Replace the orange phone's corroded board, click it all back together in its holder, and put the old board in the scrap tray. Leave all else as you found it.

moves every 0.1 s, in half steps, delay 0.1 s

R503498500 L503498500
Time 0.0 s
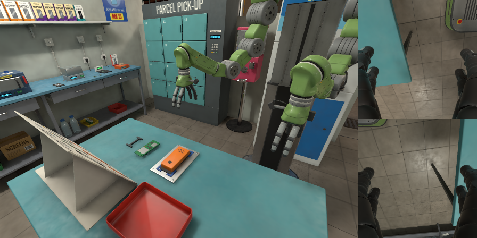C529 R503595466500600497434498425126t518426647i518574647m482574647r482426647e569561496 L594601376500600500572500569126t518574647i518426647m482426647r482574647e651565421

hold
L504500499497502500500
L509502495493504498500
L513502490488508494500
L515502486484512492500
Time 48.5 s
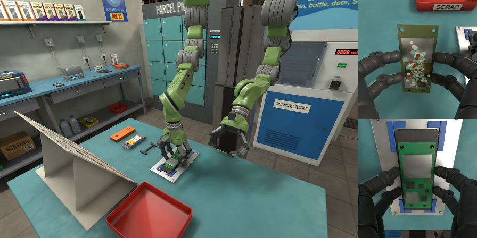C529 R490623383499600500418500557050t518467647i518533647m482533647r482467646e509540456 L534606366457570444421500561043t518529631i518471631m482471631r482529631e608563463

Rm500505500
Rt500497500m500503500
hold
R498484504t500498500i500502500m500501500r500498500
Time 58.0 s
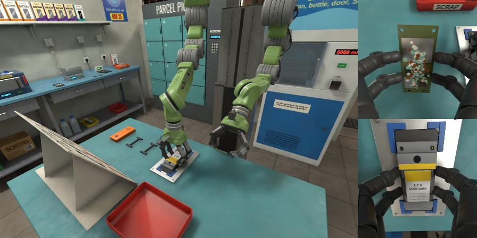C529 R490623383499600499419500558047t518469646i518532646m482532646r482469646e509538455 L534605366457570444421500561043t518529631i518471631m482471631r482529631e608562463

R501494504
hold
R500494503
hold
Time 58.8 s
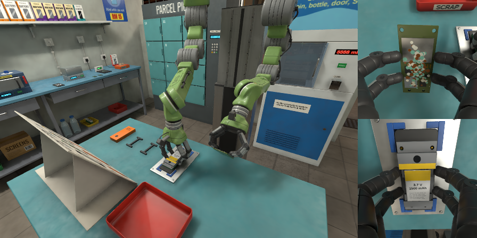C529 R490622383499600499419500558047t518469646i518532646m482532646r482469646e509538456 L534605366457570444421500561043t518529631i518471631m482471631r482529631e608562463

Rt500503499i500495499m500496499r500504499
Rt500499500i500501500m500501500r500499500
Rt500499500i500501500m500501500r500499500
Rt500498500i500502500m500501500r500499500
Rt500498500i500502500m500502500r500498500
Rt500494500i500505500m500506500r500494500
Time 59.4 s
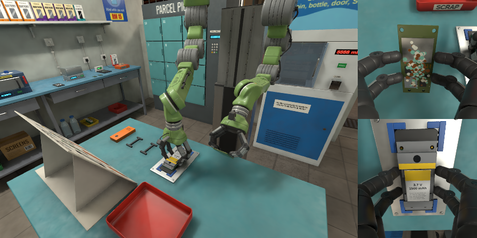C529 R490623383499600499419500558052t518467646i518534646m482534646r482467646e509538456 L534606366457570444421500561043t518529631i518471631m482471631r482529631e608562463

hold
Rm500503500
R500498503
R500494503t500497500i500503500m500502500r500497500
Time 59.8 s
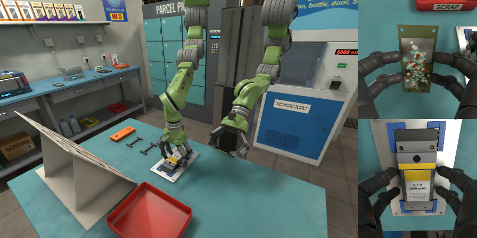C529 R490623383499600499419500558061t518461646i518538646m482539646r482462646e509538456 L534606366457570444421500561043t518529631i518471631m482471631r482529631e608562463

R496468505t500497500i500503500m500503500r500496500e499504508 Le499498498
R487446513498500501500i500503500
R457450536494500505500e498496514 Le498508497
R428472560489500509500e488528573 Le499508498
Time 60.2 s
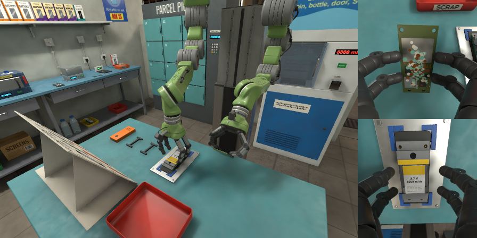C529 R488616384498600498419500558067t518459646i518541646m482541646r482458646e509538458 L534606366457571444421500561043t518529631i518471631m482471631r482529631e608562463

R412486573485500509500
R410492577485500509500
R409492572486500511500
R409496572487500513500
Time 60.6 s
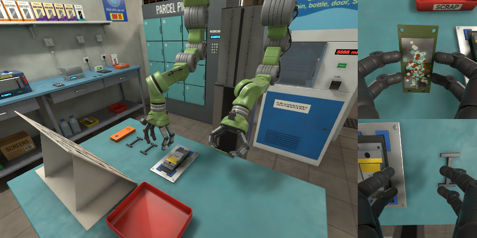C529 R470613399491599487419501558067t518458646i518542646m482542646r482458646e507545475 L534605366457570444421500561043t518529631i518471631m482471631r482529631e608563463

R410494569486500511500
R411494571484500512500
R413494574481500515500
R417496576478500517500
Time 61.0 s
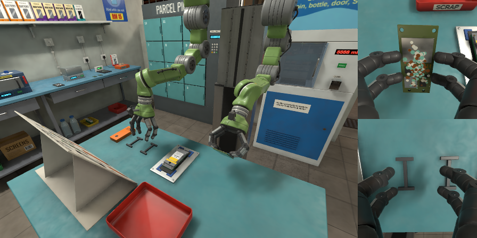C529 R450611413483595475418501558067t518458646i518542646m482542646r482458646e506550489 L534606366457571444421500561043t518529631i518471631m482471631r482529631e608563463

R420498577473500521500
R420500577470502523500
R421502578468502524500
R425504576468500524500
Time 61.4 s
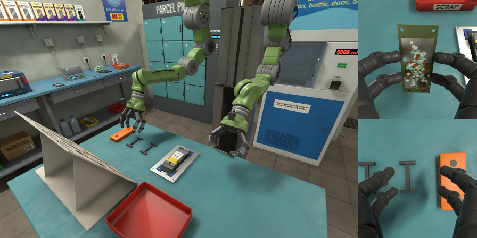C529 R432611429470585457419501558067t518458646i518542646m482542646r482458646e510555503 L534605366457570444421500561043t518529631i518471631m482471631r482529631e608563463

R438502560475500520500
R456502544481502515500
R475500524490502510500
hold
